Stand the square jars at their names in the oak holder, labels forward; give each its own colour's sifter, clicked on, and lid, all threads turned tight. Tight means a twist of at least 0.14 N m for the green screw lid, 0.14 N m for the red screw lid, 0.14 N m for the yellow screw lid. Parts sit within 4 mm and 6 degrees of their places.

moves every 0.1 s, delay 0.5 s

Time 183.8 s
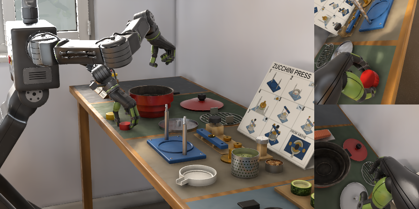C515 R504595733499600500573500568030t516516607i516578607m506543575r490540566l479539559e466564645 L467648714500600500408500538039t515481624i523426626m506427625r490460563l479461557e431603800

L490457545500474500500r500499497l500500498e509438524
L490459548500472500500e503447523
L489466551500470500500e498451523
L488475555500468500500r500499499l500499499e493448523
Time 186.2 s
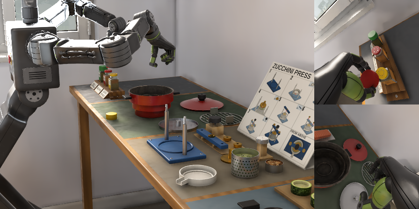C515 R504595733499600500573500568030t516516607i516578607m506543575r490540566l479539559e466564645 L442611844501600499562499422039t515481624i524427625m506427625r490458556l478458551e394540855

L497504510
hold
hold
hold
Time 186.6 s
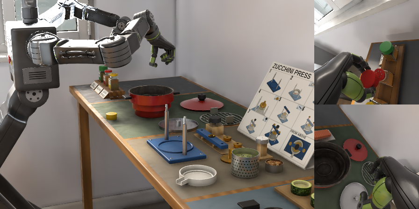C515 R504595733500600500573500568030t516516607i516578607m506543575r490540566l479539559e466564645 L437615867500600500591500460039t515481624i524427625m506427625r490458556l478458551e388545860

L500499499500500500500
hold
L498501499501500498500
L495504497502500494500
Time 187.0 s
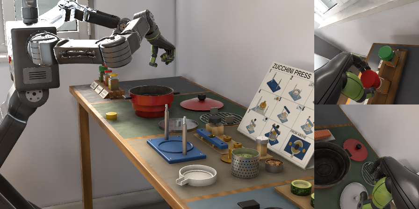C515 R504595733500600500573500568030t516516607i516578607m506543575r490540566l479539559e466564645 L436616872500600500594500467039t515481624i524427625m506427625r490458556l478458551e388548861

L494506496503500493500
L495506497503500493500
L497506498502500495500
L499505499
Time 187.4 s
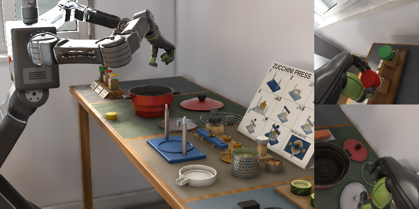C515 R504595733499600500573500568030t516516607i516578607m506543575r490540566l479539559e466564645 L436617872500600500594500467039t515481624i524427625m506427625r490458556l478458551e388548861

L500503499500500499500
L501501500
hold
L501499500
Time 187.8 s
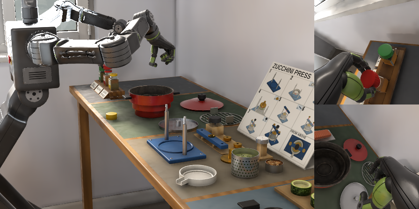C515 R504595733500600500573500568030t516516607i516578607m506543575r490540566l479539559e466564645 L435619871510599504594492467039t515481624i524427625m506427625r490458556l478458551e383548863

L501499500500500501500e505496497
L501501500499500502500
L501502500498500503500
L500503500498500505500
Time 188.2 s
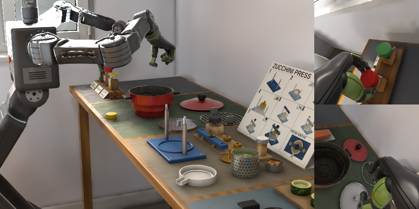C515 R504595733499600500573500568030t516516607i516578607m506543575r490540566l479539559e466564645 L435621871511599505594491467039t515481624i524427625m506427625r490458556l478458551e382549863

L500502499498500505500
hold
hold
hold
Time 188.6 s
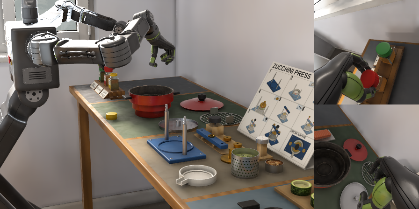C515 R504595733499600500573500568030t516516607i516578607m506543575r490540566l479539559e466564645 L436622871509599504594492467039t515481624i524427625m506427625r490458556l478458551e384548862

hold
hold
hold
hold
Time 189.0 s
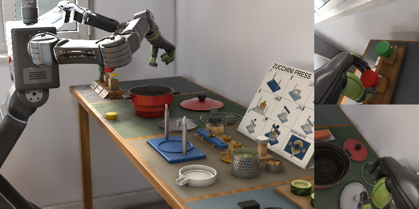C515 R504595733499600500573500568030t516516607i516578607m506543575r490540566l479539559e466564645 L436623871504600501594497467039t515481624i524427625m506427625r490458556l478458551e387549862

L500501499499500502500
L500503499499500504500
L500504499499500503500
L499503499
L499502499
hold
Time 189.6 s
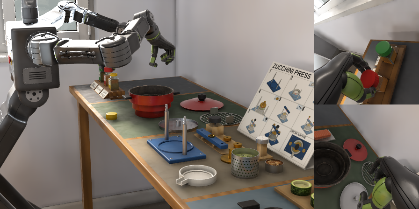C515 R504595733500600500573500568030t516516607i516578607m506543575r490540566l479539559e466564645 L436623871504600501594497467039t515481624i524427625m506427625r490458556l478458551e387549862

hold
hold
L499500500500522500500
L499500500500545500500
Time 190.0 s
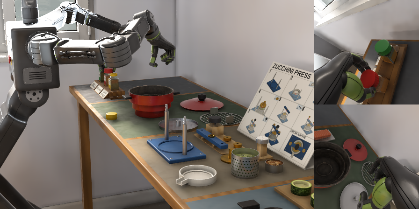C515 R504595733499600500573500568030t516516607i516578607m506543575r490540566l479539559e466564645 L436624871500600500595500467039t515481624i524427625m506427625r490458556l478458551e390550861

L499501500501555500500
L499501500501555500500e464509513
L499501500500555500500e456518515
L500501501500555500500e450525514
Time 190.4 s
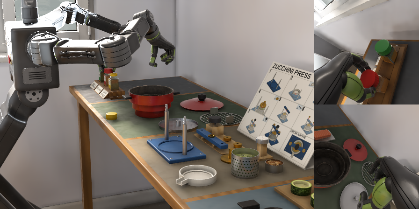C515 R504595733500600500573500568030t516516607i516578607m506543575r490540566l479539559e466564645 L436625871500600500593500465039t515481624i524427625m506427625r490458556l478458551e390550861

L500501500500555499500
L499501500500555499500t500483497r500499500
L499501500501556500500
L499501500501555500500
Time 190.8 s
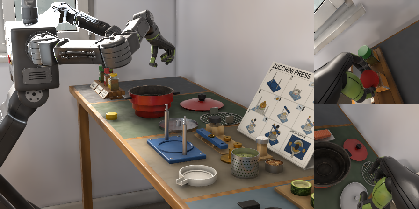C515 R504595733499600500573500568030t516516607i516578607m506543575r490540566l479539559e466564645 L436625871500600500541500409039t515481624i524427625m506427625r490458556l478458551e379551865

L499501500500550499500
L499501500500546499500
L499501500500543500500
L499501500500541500500
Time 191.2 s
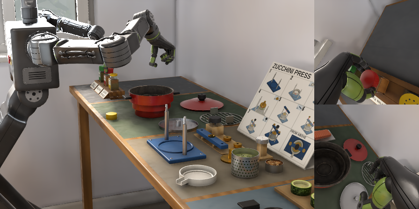C515 R504595733499600500573500568030t516516607i516578607m506543575r490540566l479539559e466564645 L436625871500600499462499407039t515481624i524427625m506428625r490457556l478458551e356560869

L499501500500540499500
L499501500500540499500
L499501500500540500500
L499501500500540500500
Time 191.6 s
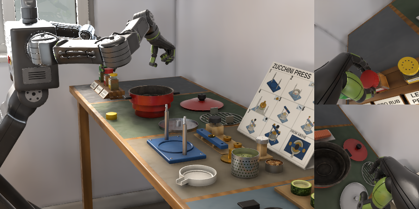C515 R504595733500600500573500568030t516516607i516578607m506543575r490540566l479539559e466564645 L436625871500600500411500455039t514481624i524427625m506428625r490457556l478458551e339569866

L499501499500542499500
L500501499500546499500
L500501499500550500500
L500501499500553500500
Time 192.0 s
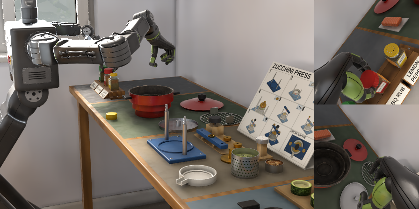C515 R504595733499600500573500568030t516516607i516578607m506543575r490540566l479539559e466564645 L436625871500600500401500512039t515481624i524427625m506428625r490457556l478458551e338569866

L500501499500554500500
L500501499500555500500
L499501498500556500500
L499501498500556501500e551494488
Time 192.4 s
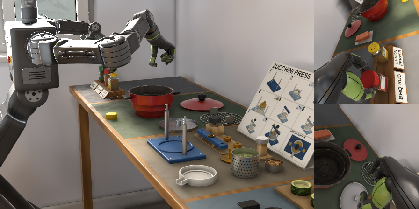C515 R504595733500600500573500568030t516516607i516578607m506543575r490540566l479539559e466564645 L436625871500600500427500569039t515481624i524427625m506428625r490457556l478458551e348566868

L499501498500543501500
L500500499500522501500
hold
hold
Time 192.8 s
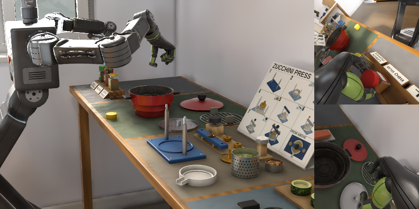C515 R504595733500600500573500568030t516516607i516578607m506543575r490540566l479539559e466564645 L436625871501600500498500600039t515481624i524427625m506428625r490457556l478458551e369564868

hold
hold
L500500499501499500500t500486498i499506499m500506498
Lt500495500i500502500m500502500
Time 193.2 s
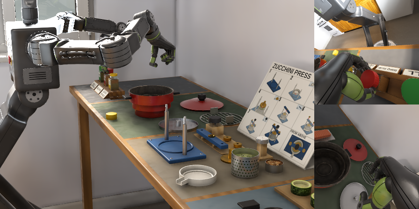C515 R504595733499600500573500568030t516516607i516578607m506543575r490540566l479539559e466564645 L436625871500600499546501589039t515481624i524427625m506428625r490457556l478458551e384563865

L499501499500497500500t500501500i500499500m500499500
L499501499500492500500t500503500i500497500m500497500
L499501499500474500500t500505500i500495500m500495500
L499499500500456499500t500508500i500491500m500490500r500502503l500501504e465501509
L498498500499447499500t500505500i500493500m500492500r500501503l500501503
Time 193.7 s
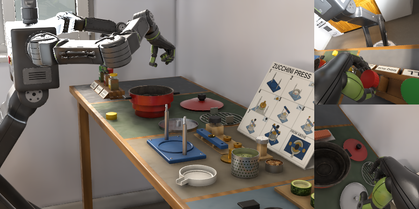C515 R504595733500600500573500568030t516516607i516578607m506543575r490540566l479539559e466564645 L436625871500600500545500589039t515481624i524427625m506428625r490457556l478458551e384563865

L498498499499446500500t500502500i500496500m500495500r500502506l501502506
L499498499499445500500m500499500r500501504l500500503e447503503
L500498499500446500500l500500503
L500498499500448499500r500500502l500500502
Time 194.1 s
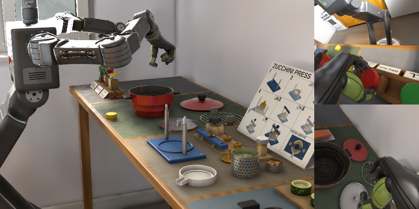C515 R504595733499600500573501568030t516516607i516578607m506543575r490540566l479539559e466564645 L437626871500600500529500596045t515484624i524424625m506425625r490457556l478458551e381564866

L499499499500451499500r500500502
L499499499499455499500r500500502
L499499499499458500500r500500502l501500501
L499499499500460500500r500500502l501500501
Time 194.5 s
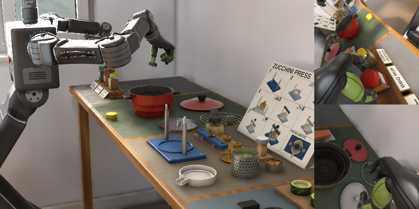C515 R504594733500600500573500568030t516516607i516578607m506543575r490540566l479539559e466564645 L436626871499600500453500588057t515489624i524417625m506417625r490459562l478460556e360565869

L500498499500461500500
L500498499500461500500l500501501
L499499500500460500500
L500499500500459499500
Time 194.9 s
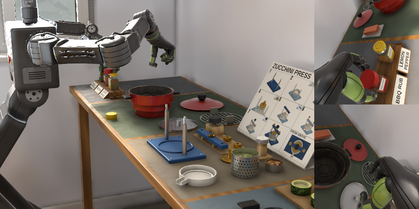C515 R504595733499600500573500568030t516516607i516578607m506543575r490540566l479539559e466564645 L436626871500600500406500535056t515489624i524417625m506417625r490459564l478460558e342568867

L500498500500457499500
Re499500500 L500498500500453500500e531487507
L500498500500449500500
L500498500501446500500
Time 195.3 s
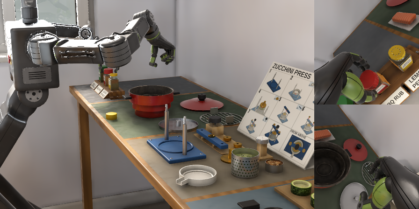C515 R504595733499600500573500568030t516516607i516578607m506543575r490540566l479539559e466564645 L436626871499600499402499479056t515489624i524417625m506417625r490459566l479461559e337570866

L499499499500445501500e556484501
L499499498500445501500
L499498499500445500500
L499499498499446500500e547495492
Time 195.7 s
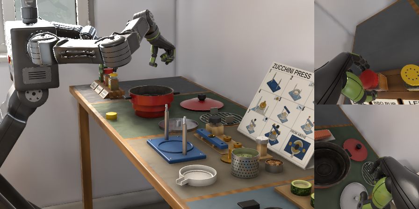C515 R504595733500600500573500568030t516516607i516578607m506543575r490540566l479539559e466564645 L436626871500600499434499425056t515489624i524417625m506417625r490459566l478461560e344567868

L499499498499446501500
L499498498499446501500e538494489
L499499498499446500500e532489488
L499497499500460500500
